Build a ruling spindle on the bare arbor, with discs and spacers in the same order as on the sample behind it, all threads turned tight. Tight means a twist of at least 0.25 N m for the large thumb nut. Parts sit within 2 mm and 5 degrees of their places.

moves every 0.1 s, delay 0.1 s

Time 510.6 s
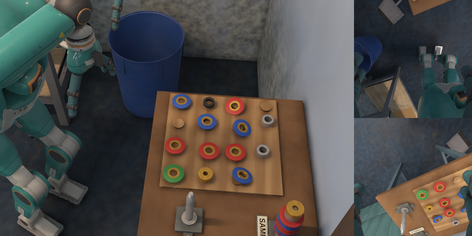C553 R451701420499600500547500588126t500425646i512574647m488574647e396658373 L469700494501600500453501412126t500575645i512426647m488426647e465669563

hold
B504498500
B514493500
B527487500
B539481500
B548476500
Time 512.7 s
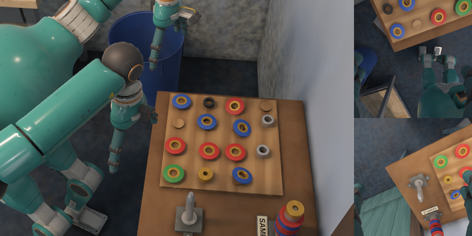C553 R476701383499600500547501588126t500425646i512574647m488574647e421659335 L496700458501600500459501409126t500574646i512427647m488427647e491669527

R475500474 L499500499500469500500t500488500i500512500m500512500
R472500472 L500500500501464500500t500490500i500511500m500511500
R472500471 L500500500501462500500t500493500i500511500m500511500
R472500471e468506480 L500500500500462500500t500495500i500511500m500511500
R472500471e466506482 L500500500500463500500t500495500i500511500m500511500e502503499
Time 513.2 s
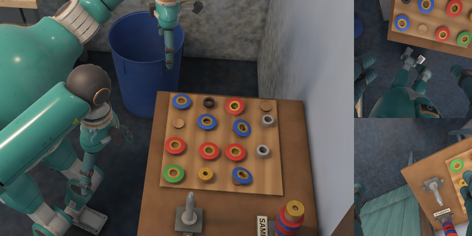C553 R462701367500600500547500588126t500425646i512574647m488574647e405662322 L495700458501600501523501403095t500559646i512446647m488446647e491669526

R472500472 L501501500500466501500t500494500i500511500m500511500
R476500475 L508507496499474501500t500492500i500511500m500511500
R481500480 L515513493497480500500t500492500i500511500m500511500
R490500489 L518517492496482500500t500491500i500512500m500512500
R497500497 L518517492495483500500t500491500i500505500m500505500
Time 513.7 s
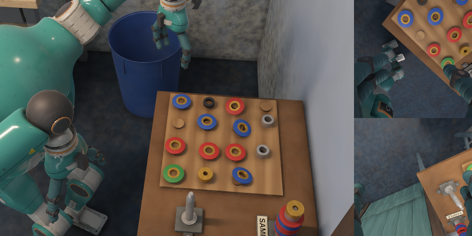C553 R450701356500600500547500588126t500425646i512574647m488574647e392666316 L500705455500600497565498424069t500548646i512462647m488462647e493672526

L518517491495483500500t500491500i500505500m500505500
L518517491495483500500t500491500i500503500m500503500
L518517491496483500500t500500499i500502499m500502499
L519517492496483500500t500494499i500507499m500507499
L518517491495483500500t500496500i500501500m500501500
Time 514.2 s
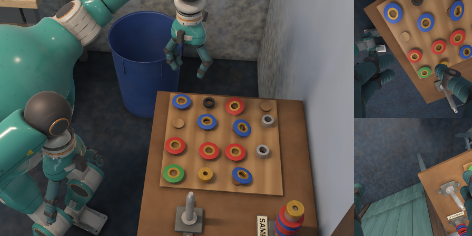C553 R450701356499600500547500588126t500425646i512574647m488574647e392666316 L511714450502599489586492449054t500539645i512468646m488468646e495675527

L517517491495482500500t500495500
L518517491496482500500t500495500i500502500m500502500
L518517491496483500500t500498500i500499500m500499500
L518517491495483500500
L518517492495483500500
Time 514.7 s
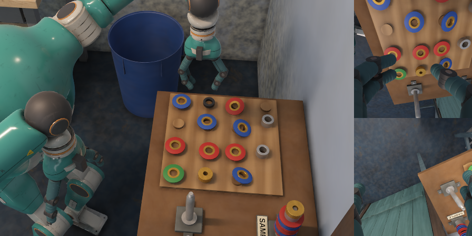C553 R450701356499600500547500588126t500425646i512574647m488574647e392666316 L520723445507598482598490481047t500533646i512469647m488469647e496678526

L517517492496483500500
L517516491496483500500e503500496
L517516490495483500500
L518516490495483500500
L518518492496483500500
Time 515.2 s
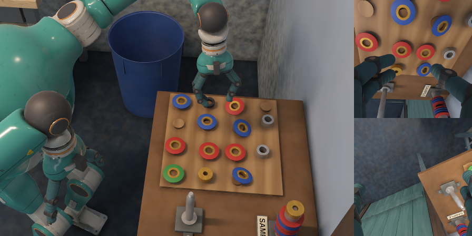C553 R450701356499600500547500588126t500425646i512574647m488574647e392666316 L530732440513596477599490514047t500533646i512469647m488469647e499680524

L518517492496483500500
L517517491496483500500
L517517491495483500500
L517517491495483500500
L517517491496482500500
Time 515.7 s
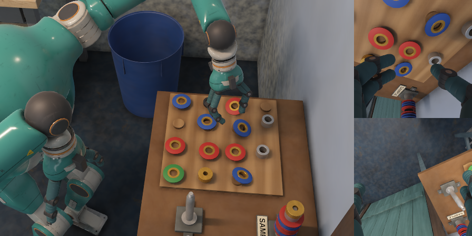C553 R450701356499600500547500588126t500425646i512574647m488574647e392666316 L540742435521594474589493545047t500533646i512469647m488469647e502682520

L518517490496482500500
L518517490495483500500
L517517491495483500500e506502487
L517517491496483500500
L518516491496483500500
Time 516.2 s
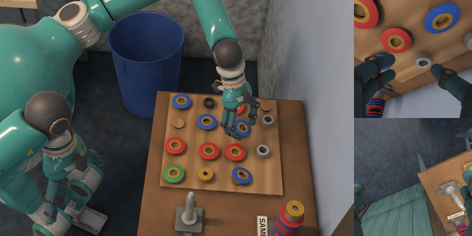C553 R450701356499600500547500588126t500425646i512574647m488574647e392666316 L550751430529592475569498572047t500533646i512469647m488469647e506684513

L517517491496484500500
L515515492497489500500
L513512494
L508506496
hold
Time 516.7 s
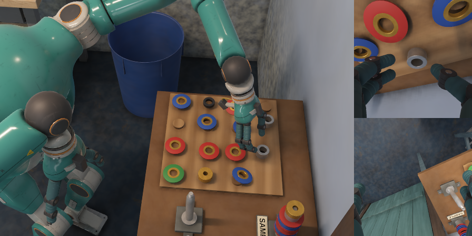C553 R450701356499600500547500588126t500425646i512574647m488574647e392666316 L557758426532592476557501582047t500533646i512469647m488469647e509688506

L500500500
hold
L501502500
L509509498500499499500
L516517497
L513522498
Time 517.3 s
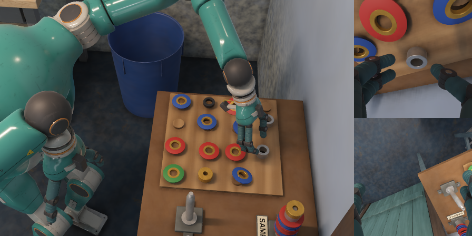C553 R450701356499600500547500588126t500425646i512574647m488574647e392666316 L560760426533591476556501583047t500533646i512468647m488469647e510690504

L506522499
L501514500
hold
hold
hold
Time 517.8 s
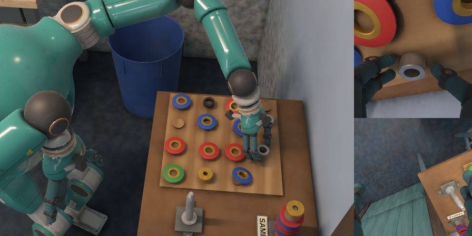C553 R450701356499600500547500588126t500425646i512574647m488574647e392666316 L563767425534591476556501583047t500533646i512469646m488469647e511693503

L500504501t500495500i500504501m500505500
L500505500
Lt500495500m500505500
L501506502t500495500i500504500m500505500
Lt500495500i500504500m500505500
Lt500498500m500505500
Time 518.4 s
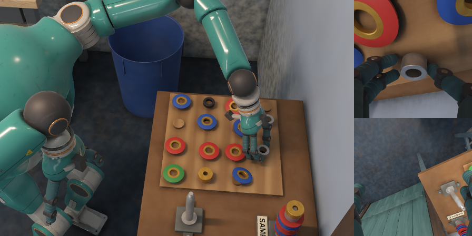C553 R450701356499600500547500588126t500425646i512574647m488574647e392666316 L562767425533591475556502582035t500526646i512471646m488476647e511693503

Lt500501500m500505500
Lm500499500
Lm500499500
hold
Lt500495499i500503500m500505499
Lt500490497i500506499m500509498
Lt500486496i500510499m500511497
L501505502t500488496i500510498
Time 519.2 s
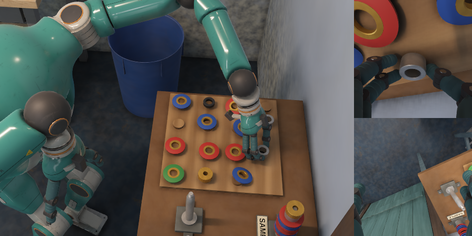C553 R450701356499600500547500588126t500425646i512574647m488574647e392666316 L562767425533591475556502582032t500523645i512471646m488478647e511693503

Li500511498m500512496
Lt500490497i500507499m500514496
Lt500490497m500515496
hold
hold
L499494500
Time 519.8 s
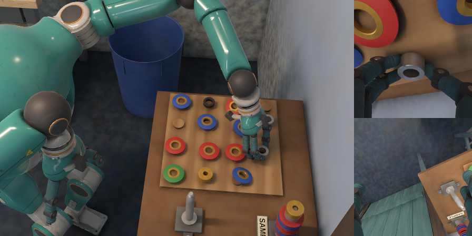C553 R450701356499600500547500588126t500425646i512574647m488574647e392666316 L562767425533591476556502583028t500522645i512477645m488478647e511693502

L496483496e498490498
L488470485501502501500t500491497i500502500m500512496e498483490
L479466476503504503500t500492498i500500501m500510497
L473467469504505504500t500491497i500501500m500512496
L471472467504505504500t500490497i500503499m500513496
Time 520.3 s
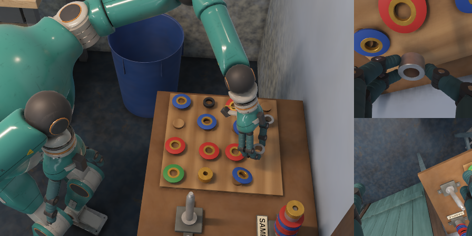C553 R450701356499600500547500588126t500425646i512574647m488574647e392666316 L554754416529593478560501580028t500523645i512477646m488478647e510686496

L471473465504505504500t500488496i500504499m500514496
L471474466503505505500
L470473466503505505500t500487496i500504499m500515495
L470473466504505504500
L470474466504505504500e491486464
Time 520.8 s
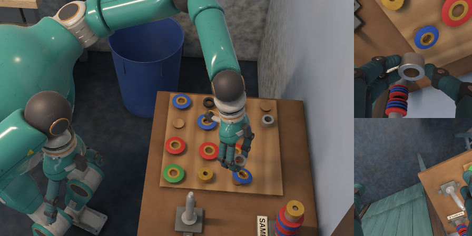C553 R450701356499600500547500588126t500425646i512574647m488574647e392666316 L536738395518597483568500573027t500522645i512477646m488478647e508680479

L470475465503505504500e489487464
L470476465503505504500e488490462
L470480464503505504500e487494459
L470487464503505504500e485496460
L471494467503504504500
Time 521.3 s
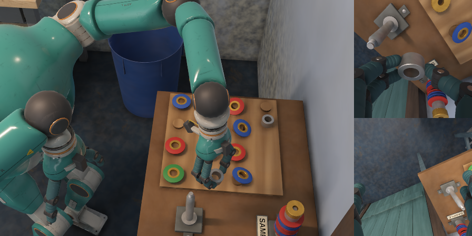C553 R450701356499600500547500588126t500425646i512574647m488574647e392666316 L521728378510599487574502567027t500522645i512477646m488478647e501675458

L478499475502502502500
L486501484
L493501493
L498500498
hold
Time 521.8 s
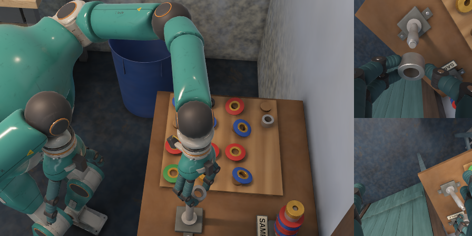C553 R450701356499600500547500588126t500425646i512574647m488574647e392666316 L514728370508599489575502566027t500522645i512477646m488478647e498675450

hold
L496501505494501496500
L491503510489501492500
L490505513488500491500
L491509511490500492500
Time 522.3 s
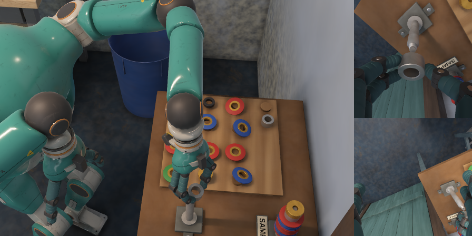C553 R450701356499600500547500588126t500425646i512574647m488574647e392666316 L512729373517596476576503565027t500522645i512477646m488478647e501672461

L494518506494501496500
L497527502
L500533500500500500500
L500534500
L500534501
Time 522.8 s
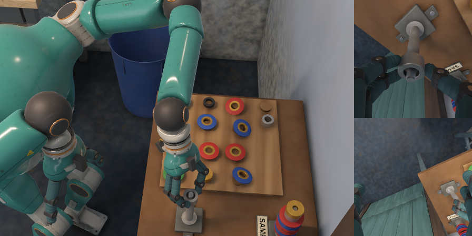C553 R450701356499600500547500588126t500425646i512574647m488574647e392666316 L510744374521593471576503565027t500522645i512477646m488478647e504677464

L500534501
L500536501
L499534501
L499528501e502511494
L500522501e501507496
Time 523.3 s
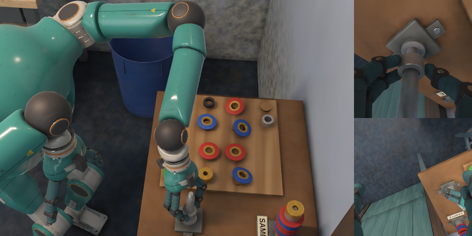C553 R450701356499600500547500588126t500425646i512574647m488574647e392666316 L511762374521593471576503565027t500522645i512477646m488478647e507685462

L500512501
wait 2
Lt500494499i500502500m500508498
L500499501t500501500i500501500m500501500
L500497501t500501500i500498500m500499500
L500493501t500502500i500497500m500498500
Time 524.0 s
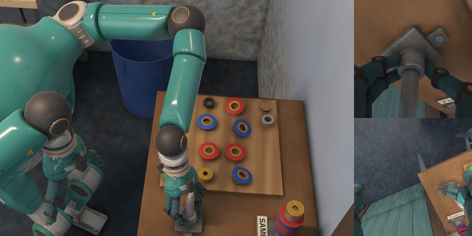C553 R450701356499600500547500588126t500425646i512574647m488574647e392666316 L510764374521593471576503565030t500523646i512477646m488477647e507686461

L500481500t500503500i500496500m500497500
L500468500t500508500i500492500m500492499
L500456499t500516500i500484501m500484499
L501449500t500515500i500487501
L501447502
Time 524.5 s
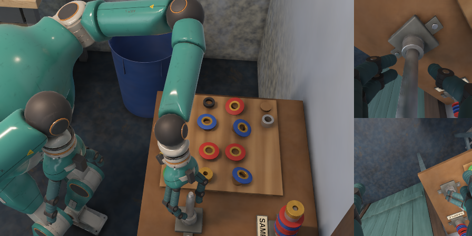C553 R450701356499600500547500588126t500425646i512574647m488574647e392666316 L510749375521593471576503565053t500535646i512465647m488465647e505678464

L502450508499500500500e493477513
L505465523
L508485539498500499500
L510505548
L510517549497500500500
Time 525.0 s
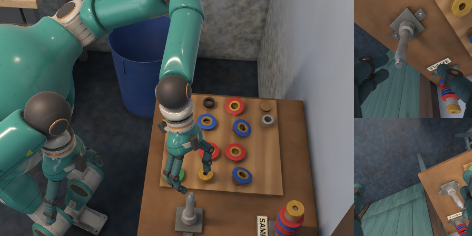C553 R450701356499600500547500588126t500425646i512574647m488574647e392666316 L513731387522592468576504564065t500542646i512460647m488459646e505671482

L510525547497500500500
L509528546498499499500
L509529545498499499500e497513546
L509528544498500500500e494513546
L509527543498500500500e492515544
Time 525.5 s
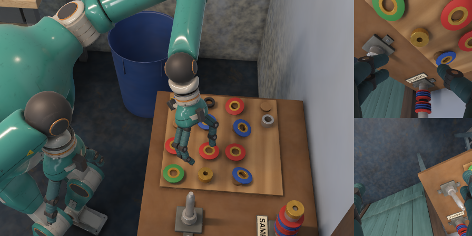C553 R450701356499600500547500588126t500425646i512574647m488574647e392666316 L518745412524590464576506565065t500542646i512460647m488459646e505679508

L508524540498500499500
L506520532
L504513521
L502507510
L501502503500500500500
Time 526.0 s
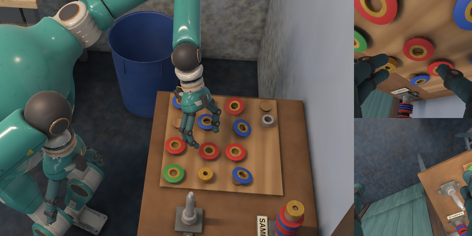C553 R450701356499600500547500588126t500425646i512574647m488574647e392666316 L521755429524589462576507565065t500542646i512460647m488459646e501685523

hold
hold
L505505495
L510512490
L511518489
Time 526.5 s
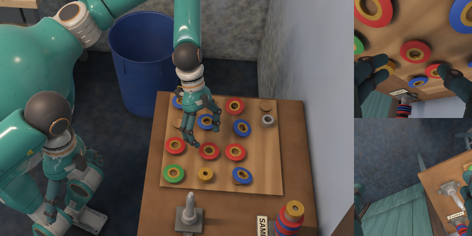C553 R450701356499600500547500588126t500425646i512574647m488574647e392666316 L523757428524589462576507564065t500542646i512460647m488459646e503686520

L509519490
L505518494
L502515498e504504493
L500509500e501499498
hold
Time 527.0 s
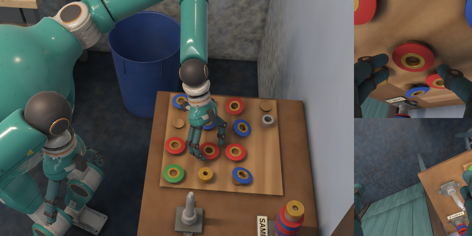C553 R450701356499600500547500588126t500425646i512574647m488574647e392666316 L526766424524589462576507565065t500542646i512460647m488459646e506688516

hold
hold
hold
L500501500
L500503500
L500504500
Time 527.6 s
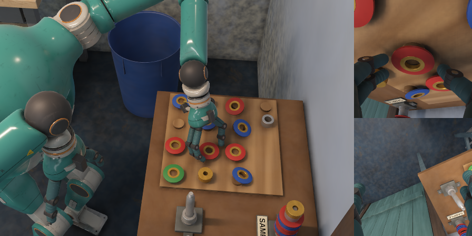C553 R450701356499600500547500588126t500425646i512574647m488574647e392666316 L526766424524589462576507564065t500542646i512460647m488459646e506688516

L500504500
L500503500
L500500500
hold
Lt500501500
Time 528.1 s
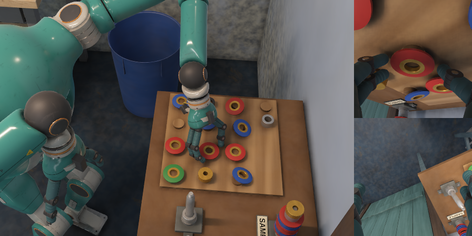C553 R450701356499600500547500588126t500425646i512574647m488574647e392666316 L526767424525589462576506565065t500542646i512460647m488459646e506688515

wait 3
Lt500492500i500505500m500508500
Lt500490500m500510500
Lt500495500i500505500m500505500
Lt500495500i500505500m500505500
Lt500495499i500504499
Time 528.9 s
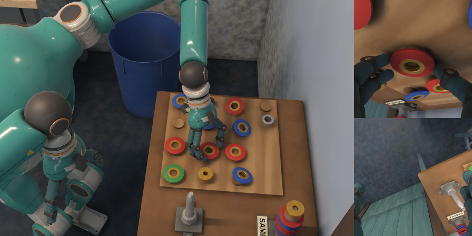C553 R450701356499600500547500588126t500425646i512574647m488574647e392666316 L526767424524589462576507565052t500535646i512464647m488468647e506688515

Lt500484497i500512498m500511498
Lt500476493i500519496m500517496
Lt500476492i500522495m500516496
Lt500478493i500524495
Lt500484495i500519496m500508498
Lt500492499i500515498m500497501
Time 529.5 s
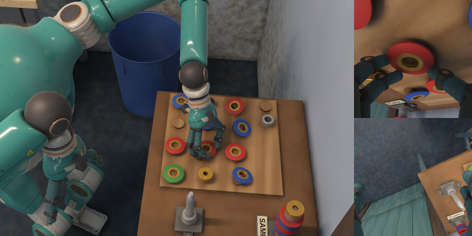C553 R450701356499600500547500588126t500425646i512574647m488574647e392666316 L526767424524589462576507565037t500526644i512463647m488481644e506688515

Lt500496500i500512499m500494502
Lt500498500i500510499m500492502
Lt500498499i500505499m500498500
Lt500498499i500499500m500505499
Lt500499499i500498500m500504499
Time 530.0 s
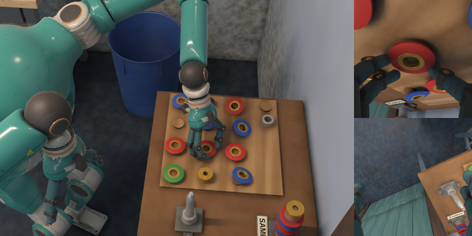C553 R450701356499600500547500588126t500425646i512574647m488574647e392666316 L526767424524589462576507564043t500529645i512464647m488476646e506688515

Lt500501499i500497500m500501499
Lt500503500i500497500m500497500
Lt500509501i500492500m500487501
Lt500511501m500483502
Lt500509501i500497500m500485501
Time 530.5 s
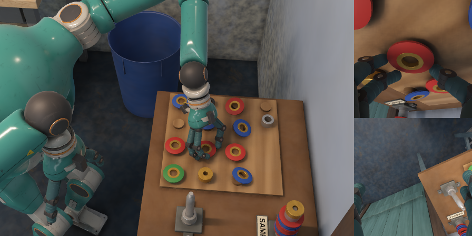C553 R450701356499600500547500588126t500425646i512574647m488574647e392666316 L526767424524589462576507565053t500534645i512457647m488472645e506688515

Li500502500
Lt500503500i500505499m500495500
hold
Lt500501500i500502500
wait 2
L500489500
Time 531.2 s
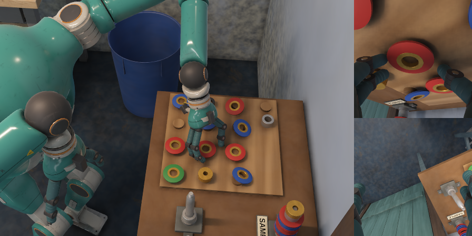C553 R450701356499600500547500588126t500425646i512574647m488574647e392666316 L526767424524589462576507565066t500542645i512459647m488459646e506688515

L500479500
L500473500
L500475500
L500484500
hold
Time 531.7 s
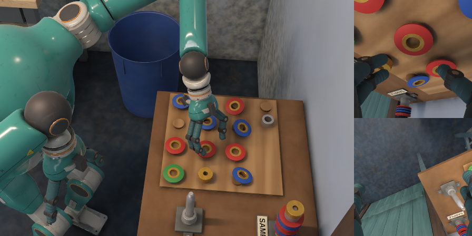C553 R450701356499600500547500588126t500425646i512574647m488574647e392666316 L526756425524589462576507565066t500542645i512459647m488459646e504685518

hold
hold
hold
L493500507500500499500
L486500514
L485499515
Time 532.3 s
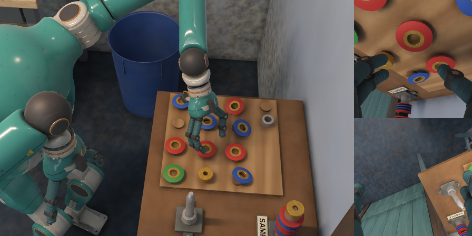C553 R450701356499600500547500588126t500425646i512574647m488574647e392666316 L524756426525589462576506564066t500542645i512459647m488459646e502685521

L489500512
L494500506
hold
hold
hold
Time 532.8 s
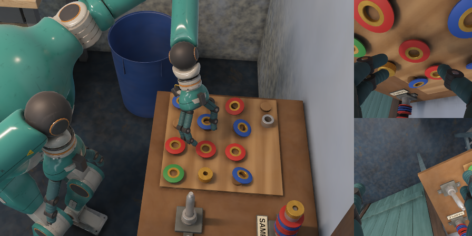C553 R450701356499600500547500588126t500425646i512574647m488574647e392666316 L520756430525589462576506565066t500542645i512459647m488459646e500685524

L505506495500501500500e503498493
L509512490
L510517489
L508520491
L504519495
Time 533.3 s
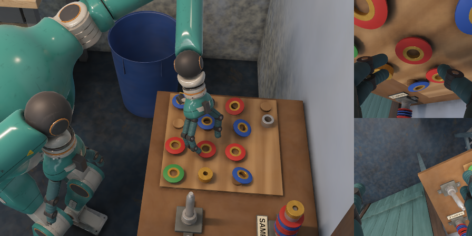C553 R450701356499600500547500588126t500425646i512574647m488574647e392666316 L524762426525589462577506564066t500542645i512459647m488459646e504687519

L501515498
L500509500
hold
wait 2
L500500500
L500502500
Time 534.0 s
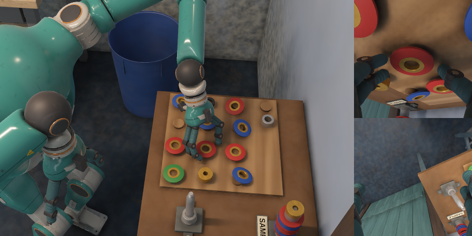C553 R450701356499600500547500588126t500425646i512574647m488574647e392666316 L524767426525589462577506564066t500542645i512459647m488459646e505688517

L500503500
L500503500
L500500500
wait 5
Lt500499500i500501500m500501500
Lt500491500i500509500m500509500
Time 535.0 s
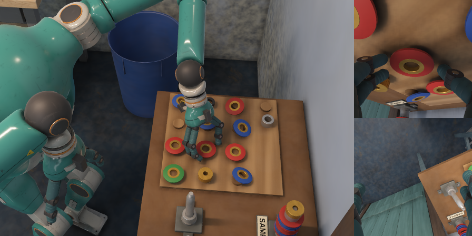C553 R450701356499600500547500588126t500425646i512574647m488574647e392666316 L524767426525589462577506564066t500542645i512459647m488459646e505689517

L499500499t500496500i500503500m500503500
Lt500488498i500509499m500509499
Lt500479495i500516497m500516497
Lt500473492i500522495m500521495
Lt500478494m500515497
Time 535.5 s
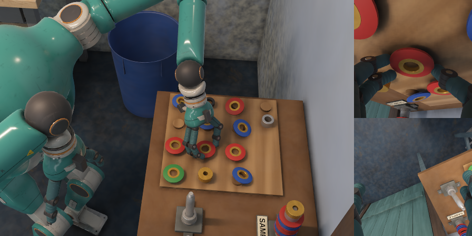C553 R450701356499600500547500588126t500425646i512574647m488574647e392666316 L524767426525589462577506564046t500531644i512463647m488474645e505689517

Lt500478494i500526494m500514497
Lt500481495i500524495m500510498
Lt500487497i500519497m500505499
Lt500492499i500515498m500501500
Lt500495500i500512499m500497501
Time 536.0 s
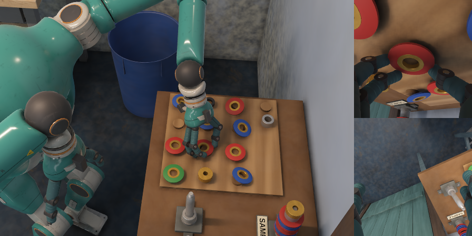C553 R450701356499600500547500588126t500425646i512574647m488574647e392666316 L524767426525589462577506564041t500529645i512464647m488478645e505689517

Lt500497500i500510499m500495501
Lt500498500i500507500m500496501
Lt500499500i500502500m500501500
Lt500500499i500499500m500503499
Lt500501499i500498499m500501499
